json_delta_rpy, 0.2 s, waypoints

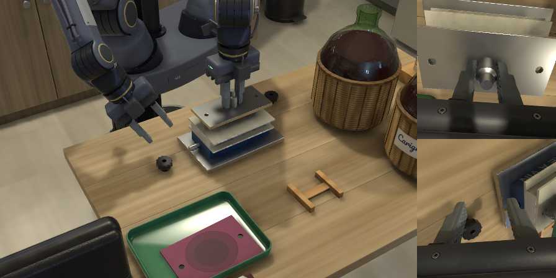R 408 -346 63, 39 40 -83, 32 79 52, 50. L 508 -203 126, 0 1 -100, 22 98 1, 24. Camera 1163 -923 835, -54 53 -65, 70 71 0

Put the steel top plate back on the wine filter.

{"right": {"position": {"x": 25.7, "y": -20.0, "z": -2.6}, "rotation": {"roll": -12.4, "pitch": 10.4, "yaw": 4.4}}, "left": {"position": {"x": 0.3, "y": -0.5, "z": 1.1}, "grip": 0.00}}
